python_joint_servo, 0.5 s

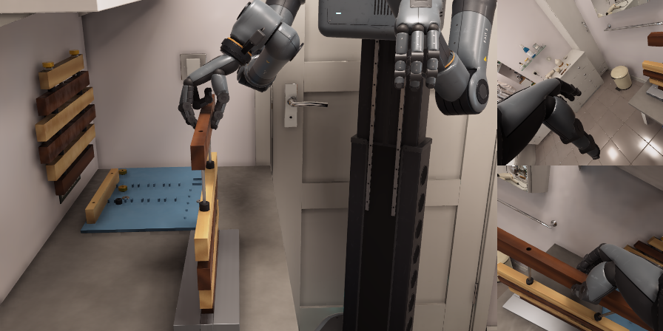R joints 26 12 -31 100 -15 -103 90, 604 -142 357, 21 12 -97, 56 -83 2, 16, tips 17 30 123, 25 63 124, 6 63 124, -13 42 57. L joints 21 8 -12 128 -10 -115 30, 509 216 464, 0 0 -100, -94 -33 0, 96, tips 17 13 122, 29 -106 123, 6 -107 125, -18 -107 121. Torso joints 896. Camera 1424 490 627, -79 -51 -33, -54 84 -2
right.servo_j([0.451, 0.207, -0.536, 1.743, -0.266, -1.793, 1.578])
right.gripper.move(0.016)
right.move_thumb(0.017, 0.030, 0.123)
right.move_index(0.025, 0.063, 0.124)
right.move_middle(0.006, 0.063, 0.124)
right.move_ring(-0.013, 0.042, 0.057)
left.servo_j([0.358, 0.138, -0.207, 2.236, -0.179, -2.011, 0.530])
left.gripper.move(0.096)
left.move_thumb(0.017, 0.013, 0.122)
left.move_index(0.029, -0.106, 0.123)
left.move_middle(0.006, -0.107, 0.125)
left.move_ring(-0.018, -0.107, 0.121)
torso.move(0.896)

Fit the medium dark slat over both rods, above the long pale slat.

right.servo_j([0.440, 0.207, -0.540, 1.737, -0.272, -1.779, 1.584])
right.gripper.move(0.001)
right.move_thumb(0.020, 0.054, 0.114)
right.move_index(0.024, 0.049, 0.119)
right.move_middle(0.006, 0.050, 0.119)
right.move_ring(-0.013, 0.041, 0.057)
left.servo_j([0.358, 0.138, -0.207, 2.237, -0.179, -2.011, 0.530])
